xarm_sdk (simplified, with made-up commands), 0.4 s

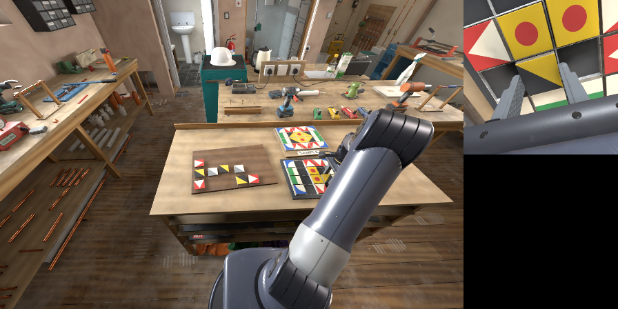R 473 -322 37, 1 -1 -100, 100 3 1, 47. Base. Camera 21 152 674, 69 -1 -72, -1 -100 0
arm.set_servo_cartesian([472.6, -321.7, 36.6, 179.5, 0.5, 91.9])
arm.set_gripper_position(363)
base.move(0.0, 0.0, 0.0)

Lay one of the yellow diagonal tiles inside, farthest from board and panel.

arm.set_servo_cartesian([472.8, -321.6, 32.2, 179.5, 0.5, 91.9])
arm.set_gripper_position(318)
base.move(-0.2, -0.2, 0.0)
